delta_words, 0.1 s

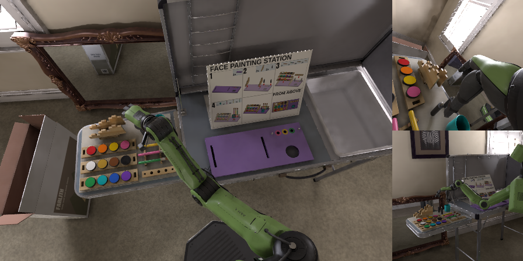R -271 781 390, -26 93 24, -71 -36 60, 89, tips 15 -12 123, 19 106 124, 4 78 121, -13 86 122. Base. Camera 1691, -2 91 41, 100 2 0

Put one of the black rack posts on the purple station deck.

R right 0 close 18t500500500i496500500m502466457r503453448 B500500500
